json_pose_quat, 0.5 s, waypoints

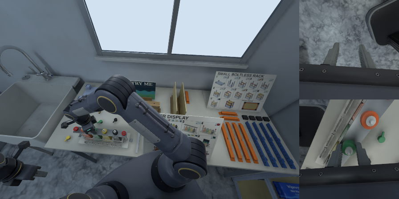R 439 159 135, -1 0 -100, 99 13 -1, 29. L 299 402 182, 0 0 -100, -50 -86 0, 42. Base. Head -25 52. Camera 40 -30 799, 56 -26 -79, -42 -91 0
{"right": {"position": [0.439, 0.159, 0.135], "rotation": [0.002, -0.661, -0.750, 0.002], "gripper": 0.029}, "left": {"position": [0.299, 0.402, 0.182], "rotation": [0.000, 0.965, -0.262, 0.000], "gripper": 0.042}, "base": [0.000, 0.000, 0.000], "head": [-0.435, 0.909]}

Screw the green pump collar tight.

{"right": {"position": [0.440, 0.160, 0.133], "rotation": [0.000, -0.967, -0.257, 0.003], "gripper": 0.019}, "head": [-0.433, 0.909]}
